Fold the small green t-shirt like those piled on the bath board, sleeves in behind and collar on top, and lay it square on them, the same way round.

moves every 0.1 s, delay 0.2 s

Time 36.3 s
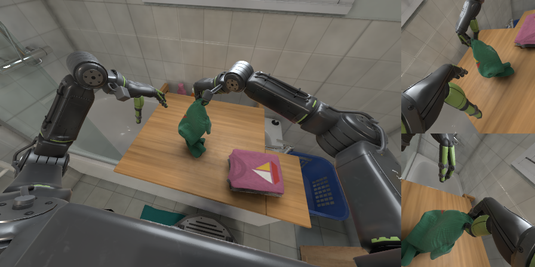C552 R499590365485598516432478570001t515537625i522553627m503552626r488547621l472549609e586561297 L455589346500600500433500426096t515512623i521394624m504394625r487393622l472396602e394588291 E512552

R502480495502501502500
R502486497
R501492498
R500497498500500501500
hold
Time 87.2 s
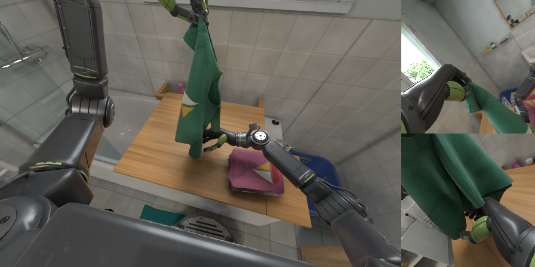C552 R502618330414523454453499588037t515521624i521572625m504573625r488573622l472575609e595606266 L499521345561579507422561492000t516448620i523442627m503448625r488453622l472451610e426566322 E512552

Rt500502500i500499500m500499500r500499500l500499500
Rt501510498i500494499m500496499r500495500l500495500
Rt500503500i500497500m500496500r500494500l500495500
Ri500496500m500496500
Rt499501501i500497501m500496501
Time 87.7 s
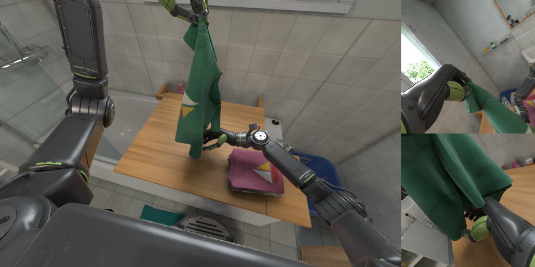C552 R502618330414523454453499588025t516528624i521567625m504569625r488567622l472569609e595606266 L499521345561579507422561492000t516448620i523442627m503448625r488453622l472451610e426566322 E512552

Rt499502501i500497501m500496501
Rt500499500i501500500m501500500r500498500l501497500
Rt501515495i500491497m500495498r500496500l501495500
Rt503528489i499484495m500491497r500495500l500494500
Rt504535484i499480493m500489496l500496500
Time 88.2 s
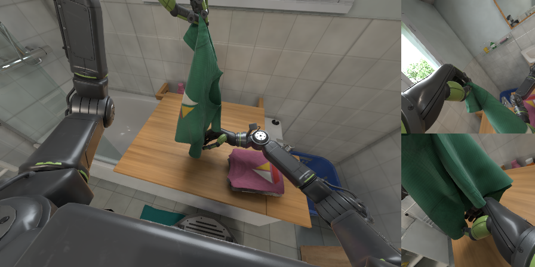C552 R502618330414523454453499588019t515530624i521563625m504564625r488562622l472564609e595606266 L499521345561579507422561492000t516448620i523442627m503448625r488453622l472451610e426566322 E512552

Rt503524488
Rt504522489i499484494m500495498r500498500l500498500
Rt503521489i499483493m500494498r500498500l500498500
Rt504522488r500497500l500498500
Rt504523488i499481492m501493498r500497500l500497500
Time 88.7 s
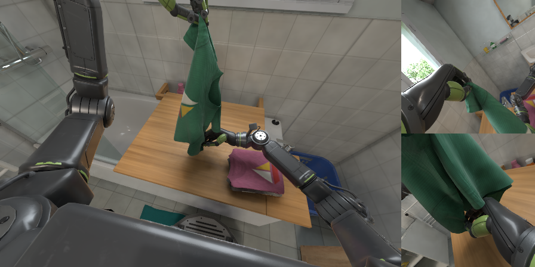C552 R502618330414523454453499588000t515546620i521558625m504556623r488557622l472558609e595606266 L499521345561579507422561492000t516448620i523442627m503447625r488453622l472451610e426566322 E512552

Ri497481492m501493498
Ri497480492r500498500l500497500
Rt505520488i498478491m500495498r500498500
hold
Rt504520488m500494497r500498500l500499500
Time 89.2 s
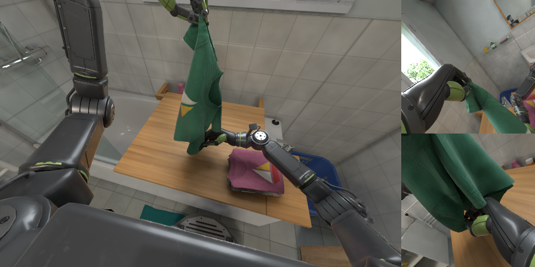C552 R502618330414523454453499588000t515551619i525557625m504552623r488553622l472554609e595606266 L499521345561579507422561492000t516448620i523442627m503447625r488453622l472451610e426566322 E512552

Rm500494498
Rl500499500
Ri497479491
Rt505521488
hold
Ri501477490r500499500l500499500
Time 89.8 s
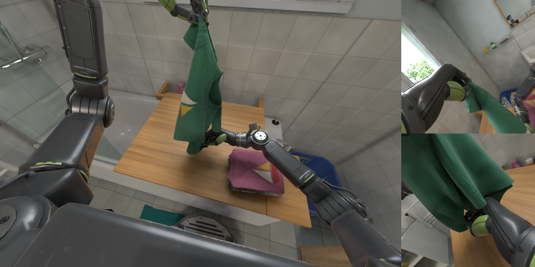C552 R502618330414523454453499588000t512551619i518558626m503552623r488551622l472553609e595606266 L499521345561579507422561492000t516448620i523442627m503448625r488453622l472451610e426566322 E512552

Rm502493497
Rt507522488
hold
Rm501493497
Rr500499500l501499500
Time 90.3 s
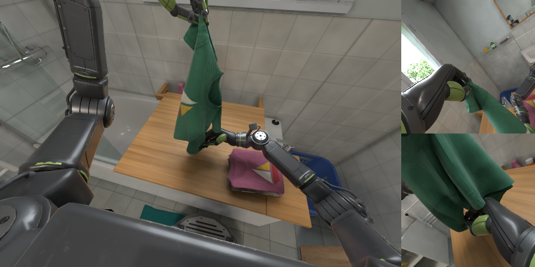C552 R502618330414523454453499588000t514551619i522558626m504552624r488550622l472552609e595606266 L499521345561579507422561492000t516448620i523442627m503447625r488453622l472451610e426566322 E512552

Rt505522487
Ri497476490
hold
hold
Rt505523486m500492496l500499500
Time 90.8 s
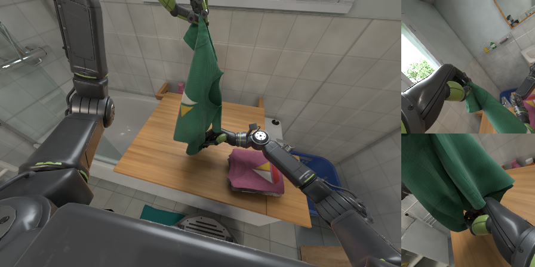C552 R502618330414523454453499588000t514551620i523557626m504552624r488549622l473551609e595606266 L499521345561579507422561492000t516448620i523442627m503448625r488453622l472451610e426566322 E512552

Rr500499500
hold
hold
Ri496477489
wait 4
R504496497501501499500 L498499500500499500500
R510494494502503498500 L496500502500497500500
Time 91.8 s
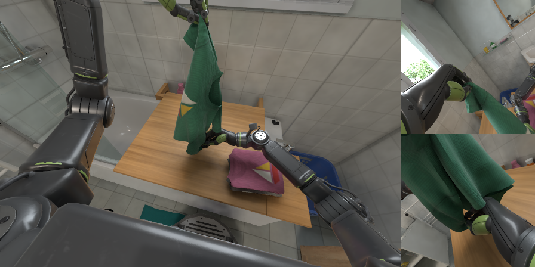C552 R502618330414523454453499588000t514551620i523557626m503551624r488548622l473550609e595606266 L499521345561579507422561492000t516448620i523442627m503447625r488453622l472451610e426566322 E512552

R517491492504505496500e522491489 L494501504500494500500
R521487490505506495500e528486487 L493502505500492501500
R525483489506507494500 L491503508500491501500
R527482488507507493500 L490504509500490501500
R527481489507508493500 L489504510500489501500
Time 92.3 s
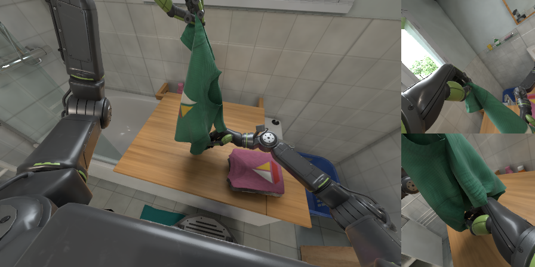C552 R508615328413529461458497591000t514551620i523557626m503551624r488548622l473550609e603602261 L496522347560579512422561485000t516448620i523442627m503447625r488453622l472451610e424566321 E512552

R525481490507508493500 L489504511500489501500
R522480492507508493500 L490504511500489501500
R519480493507508492500 L490504511499488501500
R515480495506507492500 L490504511500489501500
R513478497506507492500 L489504512500490501500
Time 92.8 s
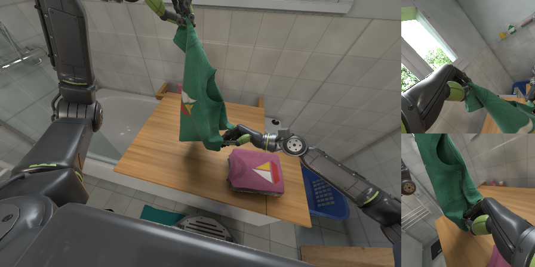C552 R522606324413545479472490595000t514551620i523557626m503551624r488548622l473550609e619590251 L490525354555580523426560470000t516448620i523442627m503447625r488453622l472451610e418567319 E512552

R511477499506507492500 L490505513500490501500
R511476501506508492500e509479497 L490505513500491500500
R511475503506508491500e507482499 L490504513500491500500
R511473506506508491500 L490504513500491500500
R511473508505508491500 L490504513500491500500
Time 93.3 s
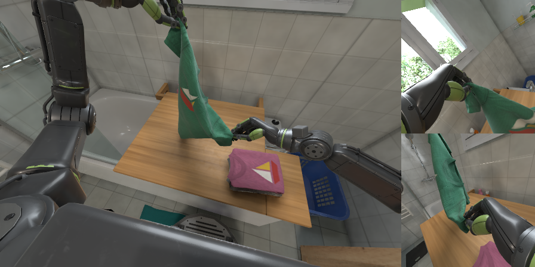C552 R530594324421561499485481597000t514551620i523557626m503551624r488548622l473550609e627575247 L484528362549581533433559455000t516448620i523442627m503447625r488453622l472451610e413568317 E512552

R511473509505508491500 L490504514500491500500
R512473511506507491500 L491505514500491501500
R511473512506507491500 L491505514500491501500
R511474513506508491500 L491505515500491500500
R510474514506508491500 L491505516500490500500
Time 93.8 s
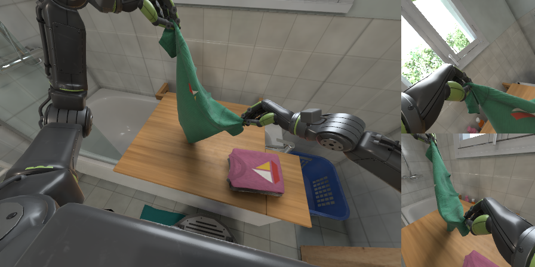C552 R536582329432572515494474596000t514551620i523557626m503551624r488548622l473550609e628571249 L479530370543581539440558445000t516448620i523442627m503447625r488453622l472451610e411569316 E512552

R510476515506508491500 L492505516500490500500
R510477515506508491500 L492505516501491500500
R509479516505508490500 L492505516501491501500
R508480517505508490500 L492505517500491501500
R507483517505508491500 L493505517500492500500
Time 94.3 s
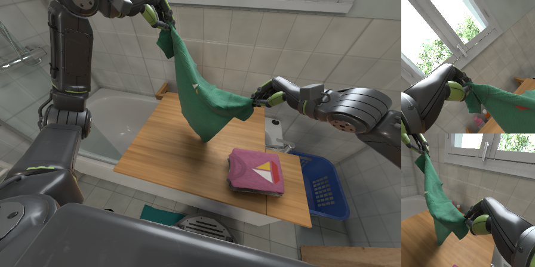C552 R543569338448579532503464593000t514551620i523557626m503551624r488548622l473550609e626566256 L474534379535581546450558436000t516448620i523442627m503448625r488453622l472451610e411570315 E512552

R506485518504508491500e492489519 L494506518500493500500
R505485520504509491500 L495506518500493500500
R505485521503509490500 L495505519500494500500
R504487523503509490500 L495506520501494500500
R503487525503509491500 L495507521501494500500
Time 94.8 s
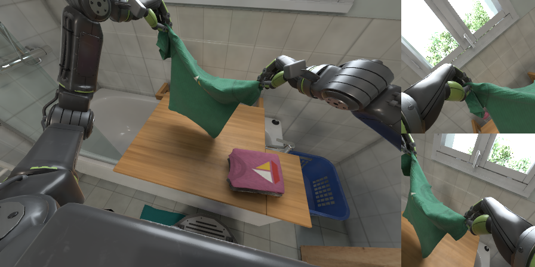C552 R547560350470584546510455589000t514551620i523557626m503551624r488548622l473550609e620560269 L470538390527582550461557428000t516448620i523442627m503448625r488453622l472451610e413570316 E512552

R502488527503510491500 L496507522500494500500
R502488528503510490500 L496506522500494500500
R501490529503509490500 L497507523501494500500
R501491529503509491500e477488522 L497507523501494500500
R501492527503508492500e480488518 L498505520501495500500
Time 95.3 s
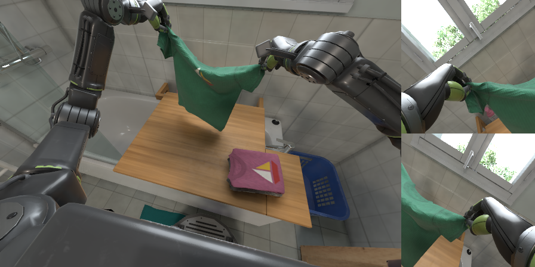C552 R550554365494585553516448584000t514552619i523557626m503551624r488548622l473550609e609555282 L467542403522582553468557424000t516448620i523442627m503448625r488453622l472451610e417571318 E512552

R501493524502507493500 L498504517500496500500
R500495518502505494500 L499504513500497500500
R500496512502504496500 L500502509501497500500
R501498505 L500500504
hold
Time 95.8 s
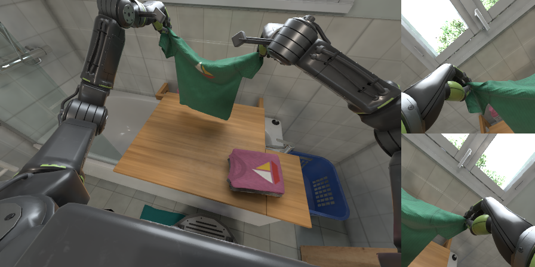C552 R550551378512582556519443580000t514552619i523557626m503551624r488548622l473550609e600550289 L466546413518582555474558422000t516448620i523442627m503448625r488453622l472451610e421570319 E512552

R501499498 L501498498
hold
hold
hold
hold
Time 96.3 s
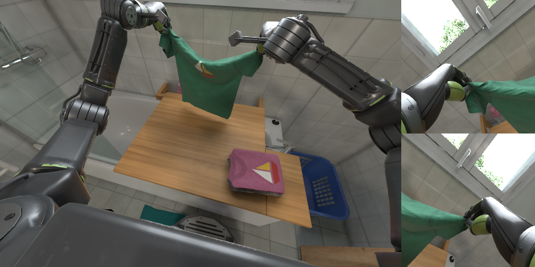C552 R550551380513582556520442579000t514552619i523557626m503551624r488548622l473550609e600550290 L466546414517581555475558422000t516448620i523442627m503448625r488453622l472451610e421570319 E512552

L501498498
hold
hold
L501498499
hold
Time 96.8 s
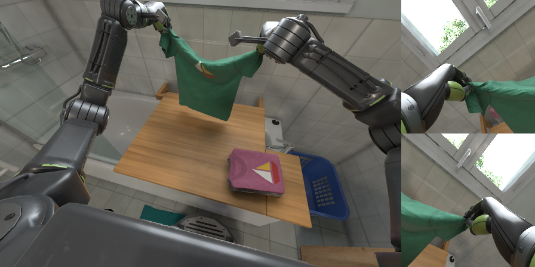C552 R550551380513582556520442579000t514552619i523557626m503551624r488548622l473550609e600550290 L466546414518581555475558422000t516448620i523442627m503448625r488453622l472451610e421570319 E512552

hold
hold
hold
hold
hold
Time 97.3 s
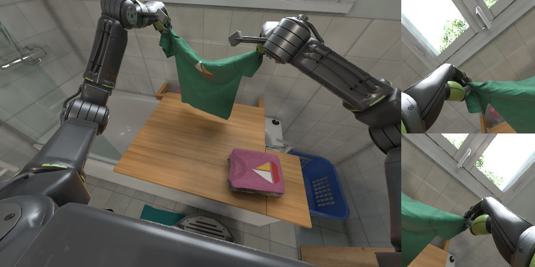C552 R550551379513582556520442579000t514552619i523557626m503551624r488548622l473550609e600550290 L466546414518581555475558422000t516448620i523442627m503448625r488453622l472451610e421570319 E512552

hold
hold
hold
hold
hold
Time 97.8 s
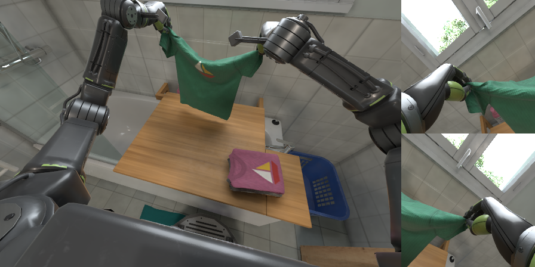C552 R550551379513582556520442579000t514552619i523557626m503551624r488548622l473550609e600550290 L466546414518581555475558422000t516448620i523442627m503448625r488453622l472451610e421570319 E512552

hold
hold
hold
hold
hold
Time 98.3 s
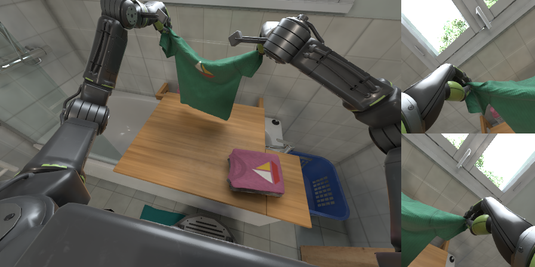C552 R550551379513582556520442579000t514552619i523557626m503551624r488548622l473550609e600550290 L466546414518581555475558422000t516448620i523442627m503448625r488453622l472451610e421570319 E512552

hold
hold
hold
hold
hold
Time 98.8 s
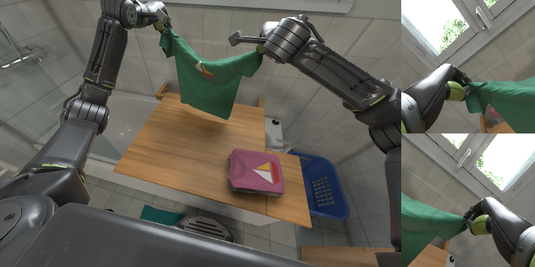C552 R550551379513582556520442579000t514552619i523557626m503551624r488548622l473550609e600550290 L466546414518581555475558422000t516448620i523442627m503448625r488453622l472451610e421570319 E512552

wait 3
R504502500 L504501504
R507505500 L507504510
R511509500 L510508516
R513511499 L512511519
R513514497 L512514519
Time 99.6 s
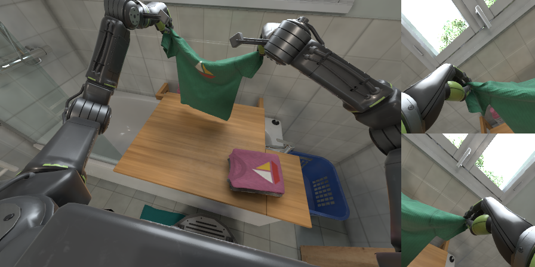C552 R552552380513582556520442579000t514552619i523557626m503551624r488548622l473550609e602552289 L468547417518581555475558422000t516448620i523442627m503448625r488453622l472451610e425569321 E512552

R512516496 L510516516
R506517496 L505516509
R501518494501499500500 L501517500501499500500
R495518488501498499500e506509494 L495518491502498500500
R491518482502498499500 L491518484502497499500
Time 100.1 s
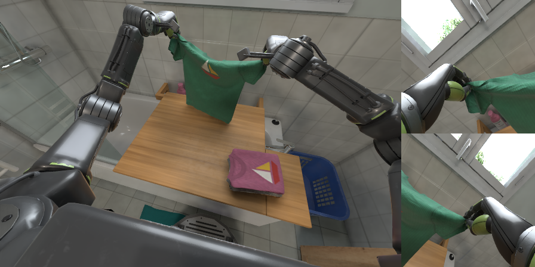C552 R557560379513582556520442579000t514552619i523557626m503551624r488548622l473550609e605556286 L472555426518582555475558422000t516448620i523442627m503448625r488453622l472451610e430570322 E512552

R488518477502497500500 L488519478502497499500
R486520473502497500500 L486519476502497499500
R487519473502498499500 L486520475502497499500
R487519474502498499500 L487520476502497499500
R488519477501498500500e502511495 L488520478501498500500
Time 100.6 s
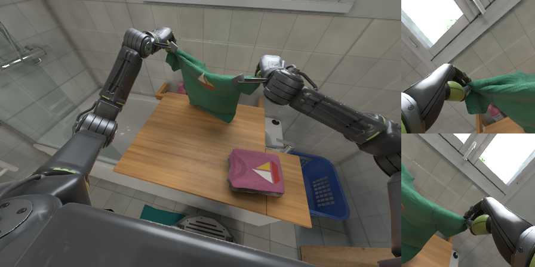C552 R552571370511580560516439578000t514552619i523557626m503551624r488548622l473550609e609563282 L468565418516579559479561423000t516448620i523442627m503448625r488453622l472451610e422582315 E512552

R488519478501499500500e501511496 L489519479501498500500
R489518479501499500500e499511497 L489520479501498500500
R489518479501499500500e498513497 L489520479501498500500
R489518479502499500500e498514497 L489520479502498500500
R489518479e497515497 L490519479502498499500
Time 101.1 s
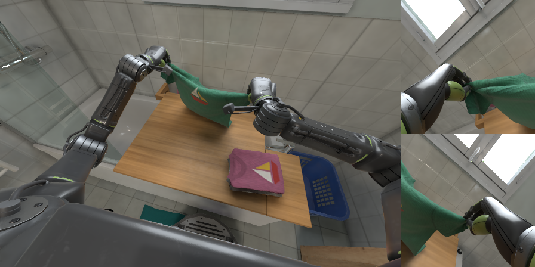C552 R546581358510578562513437576000t514552619i523557626m503551624r488548622l473550609e609570279 L461577406514577562483563425000t516448620i523442627m503448625r488453622l472451610e413593304 E512552

R489518479501499499500e496514498 L490520479501498499500
R489517479501499499500e495513498 L489520479501498500500
R489517479502499500500e494513498 L489520479501497500500
R489518479 L489519479502497500500
R489518479501500500500 L490520479502498500500
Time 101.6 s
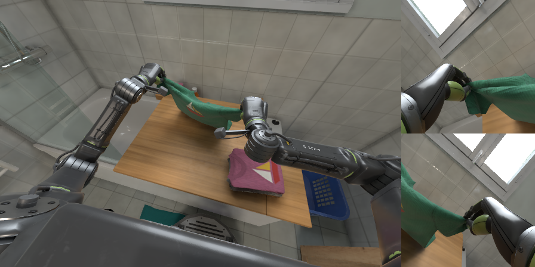C552 R540591348510576565511435575000t514552619i523557626m503551624r488548622l473550609e608577278 L455588396512575564486566426000t516448620i523442627m503448625r488453622l472451610e406601291 E512552

R489517479 L490520479501498500500
R489517479502501500500 L489519479501498500500
R489518479502502500500 L489519478501498500500
R489517479501503500500e485516501 L490519478501497500500
R489517478501503499500e484517500 L490519479501497500500
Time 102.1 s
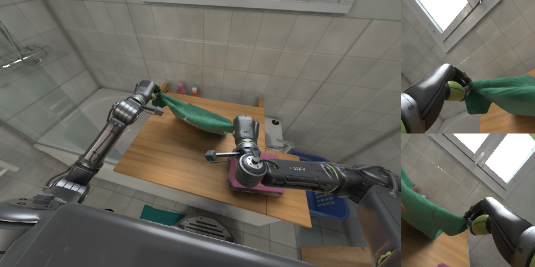C552 R534601337510574567512432573000t514552619i523557626m503551624r488548622l473550609e603587277 L449599385510574567489568427000t516448620i523442627m503448625r488453622l472451610e402608276 E512552

R489517479501503499500e484526492 L490519479502498500500
R489518479501502500500e483534483 L490520478502498500500
R489517478502502500500e483536477 L490519478501497500500
R489517478502502500500e482534475 L490518479501497500500
R490515481501503500500e484529475 L491517481501498500500
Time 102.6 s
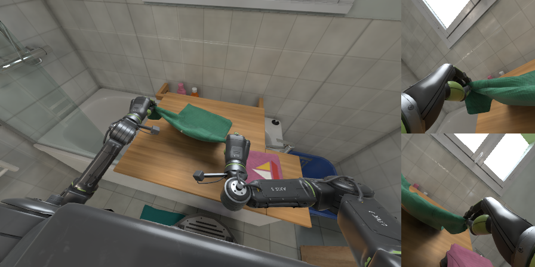C552 R527612325514572568515431570000t514552619i523557626m503551624r488548622l473550609e593603271 L443611373507572570493570429000t516448620i523442627m503448625r488453622l472451610e403615256 E512552

R492513484501502500500e486523477 L492515483501498500500
R494509487501501499500e490516482 L495510487
R496507490501501500500e493511487 L497507491
R498503495e496505493 L498503496
R500501499500500500500e499502498 L500501498
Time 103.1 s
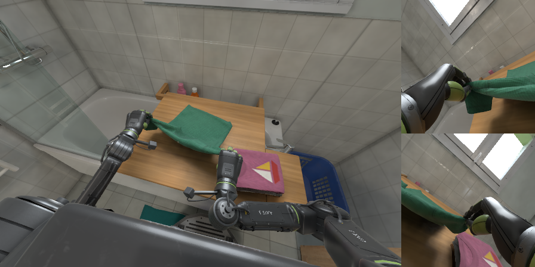C552 R523619318516571569517429569000t514552619i523557626m503551624r488548622l473550609e587613261 L439619365505571571495571430000t516448620i523442627m503448625r488453622l472451610e405617246 E512552

hold
hold
hold
R501499499
L501499501
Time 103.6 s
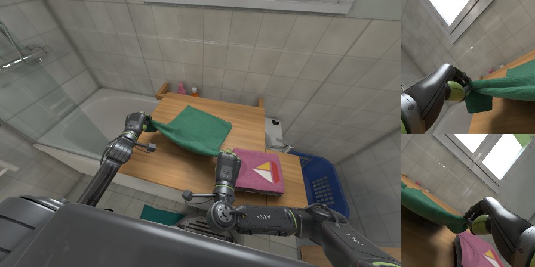C552 R522619317517570569517429568000t514552619i523557626m503551624r488548622l473550609e586615260 L438620364505571571495571430000t516448620i523442627m503448625r488453622l472451610e405617244 E512552

L502499501
hold
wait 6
R500501497 L499501498501499500500
R499504495501501500500e495507490 L498503495
R497507491501502500500e491512482 L496506492
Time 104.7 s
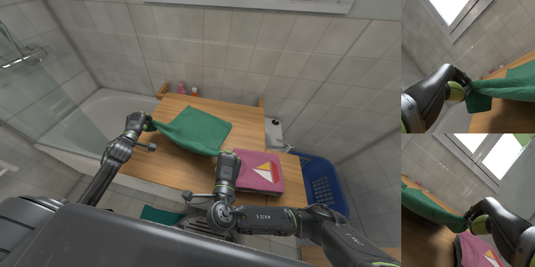C552 R522620316517570569517429568000t514552619i523557626m503551624r488548622l473550609e586615259 L438620364505571571495571430000t516448620i523442627m503448625r488453622l472451610e406617244 E512552

R495508488501502500500e489514478 L494508489501500500500
R494510486502502500500e487515476 L493511487502499500500
R493512485502503499500e486514474 L493512486502499500500
R493513485502503499500e485513473 L492512486502499500500
R493512485502503500500e486511472 L492512486502499500500
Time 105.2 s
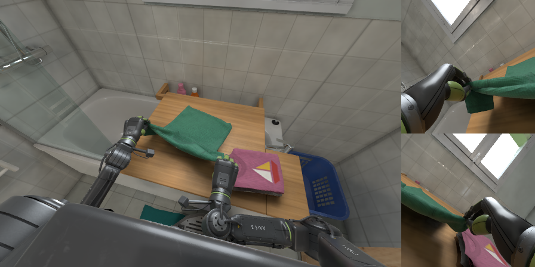C552 R520623312519569570519428566000t514552619i523557626m503551624r488548622l473550609e582621251 L436624360504569572496572431000t516448620i523442627m503448625r488453622l472451610e408618237 E512552

R494513484502503500500e486511472 L492514486502499500500
R493513484502503499500e486509473 L493513486502499500500
R493513485502503499500e486507474 L493513486502499500500
R494512486502503500500e487505479 L493512487502499500500
R494512487501502500500e488504481 L493512488502499500500
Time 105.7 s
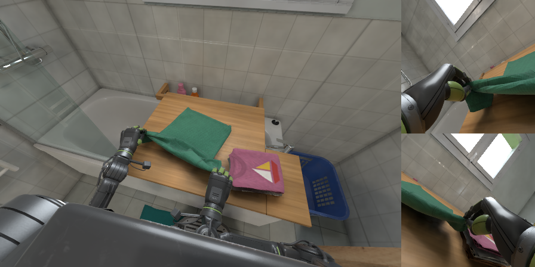C552 R516631304524566571522425563000t514552619i523557626m503551624r488548622l473550609e574627236 L431631353503567575497575433000t516448620i523442627m503448625r488453622l472451610e414619227 E512552

R495510489501502500500e488503480 L494510490
R497508491501502500500e491502485 L496508493501499500500
R498505494e495501493 L498505495
L499502498
R501500500 L500500500
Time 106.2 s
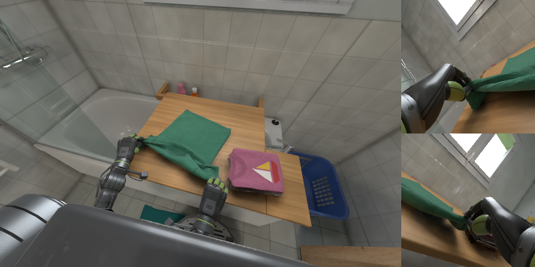C552 R513637297528564571524423559000t514552619i523557626m503551624r488548622l473550609e568629226 L427637347502564577498577436000t516448620i523442627m503448625r488453622l472451610e421619220 E512552

hold
R501500500
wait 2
R501500501
R501500502 L501500501
R502500502
hold
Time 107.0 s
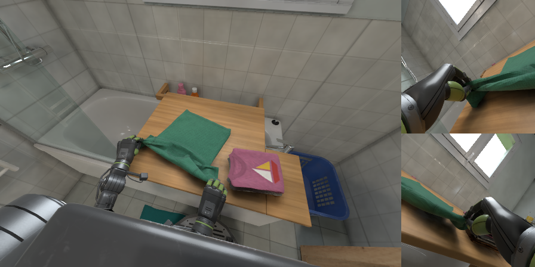C552 R512637297528564571524423559000t514552619i523557626m503551624r488548622l473550609e568629225 L427638346502564577498577436000t516448620i523442627m503448625r488453622l472451610e421619219 E512552

R501500500 L501499501
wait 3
Rt505521488i497478490m502494497r500501500l500501500 Lt503479487i496524489m502509495r500499500l500499500
Rt503507496i497488494m501501499r499507500l499506501 Lt501492496i497514494m502501498r499492501l498493501
Rt502485503i499504498m500512501r500513501l498515501 Lt499515503i498498498m501489500r499487501l499485501
Rt502473505i500512499m500517502r500521500l498519500 Lt498527505i497489499m501485500r500479500l500480500
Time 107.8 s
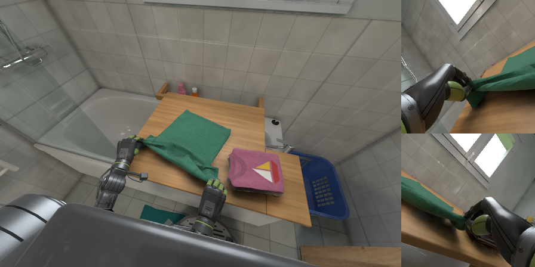C552 R513637297528564571524423559000t513552619i521557626m504552624r487549622l473551610e568629225 L427638347502564577498577436000t517448620i524442627m503447625r488451622l472449610e421619220 E512552

Rt502468506i500513500m500514502l500513500 Lt499531505i498488498m500484500
Ri500511500m501510501l501506499 Lt500522503l501494499
Rt500492501i500504500l502505499 Lt500508500i500496500m500496500l501496499
Rt499500500 Lt500501500
Rt500502500i500499500 Lt500498500i500501501r500499500
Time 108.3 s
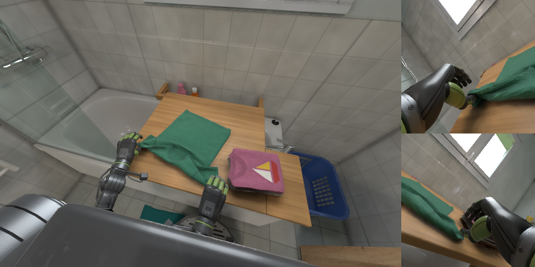C552 R513637297528564571525423559034t515521625i521571625m504569625r487570622l472569609e568629226 L427638347502564577498577436034t515478625i521429625m504429625r488430622l472430610e421619220 E512552

Rl500501500 Li500501500
hold
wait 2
B494499500
B482498500
B468497500
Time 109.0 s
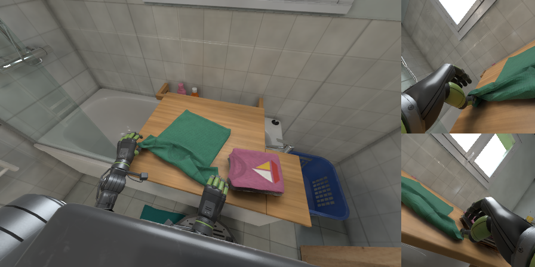C552 R513637297528564571525424560032t515523625i521570625m504570625r487570622l472573609e568629225 L427638346502564577498577436032t515477625i521430625m504430625r488429622l473428609e421619219 E512552

B458496499
B456495499
B462496500
B475497500
hold
